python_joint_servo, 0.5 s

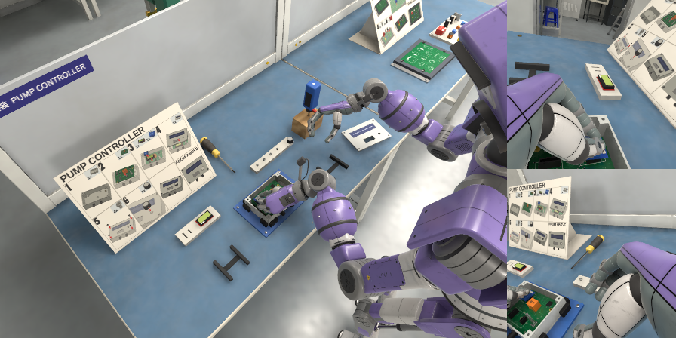R joints 30 27 0 110 63 -72 23, 481 -149 162, -6 70 -71, 100 9 0, 40, tips 15 19 124, 21 74 125, 4 74 125, -12 75 122. L joints 39 7 -43 90 -38 -88 137, 547 105 50, 71 -10 -70, -15 -99 -2, 0, tips 17 -39 124, 17 -53 125, 6 -44 74, -10 -40 66. Torso joints 476. Base. Camera 214 596 1006, 35 -48 -80, -82 -57 -2
right.servo_j([0.532, 0.474, 0.007, 1.915, 1.101, -1.258, 0.407])
right.gripper.move(0.040)
right.move_thumb(0.015, 0.019, 0.124)
right.move_index(0.021, 0.074, 0.125)
right.move_middle(0.004, 0.074, 0.125)
right.move_ring(-0.012, 0.075, 0.122)
left.servo_j([0.675, 0.128, -0.747, 1.576, -0.663, -1.532, 2.385])
left.gripper.move(0.000)
left.move_thumb(0.017, -0.039, 0.124)
left.move_index(0.017, -0.053, 0.125)
left.move_middle(0.006, -0.044, 0.074)
left.move_ring(-0.010, -0.040, 0.066)
torso.move(0.476)
base.move(0.000, 0.000, 0.000)

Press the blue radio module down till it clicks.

right.servo_j([0.537, 0.474, 0.006, 1.915, 1.100, -1.260, 0.410])
right.move_index(0.021, 0.075, 0.125)
left.servo_j([0.678, 0.124, -0.742, 1.571, -0.655, -1.534, 2.373])
left.gripper.move(0.004)
left.move_thumb(0.010, -0.033, 0.125)
left.move_index(0.015, -0.061, 0.126)
